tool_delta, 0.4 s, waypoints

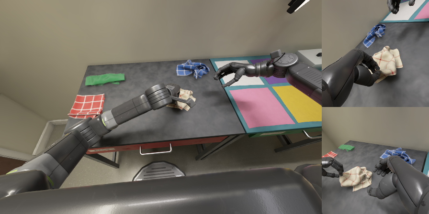R 284 417 422, -71 64 -29, -39 -1 92, 47, tips 15 16 124, 21 77 125, 4 78 126, -12 78 121, -27 80 109. L 69 481 351, 14 98 11, -33 15 -93, 1, tips 16 -41 122, 21 -57 125, 4 -57 124, -13 -54 122, -28 -56 110. Base. Head -5 56. Camera 1410, 0 84 55, 100 0 0

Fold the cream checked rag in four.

R500501500500500500499t500500500i500500500m500500500r500499501l500500500 L500483468507505503499t500495498i500505498m500502499r500499500l500499500 B500499500 E501500
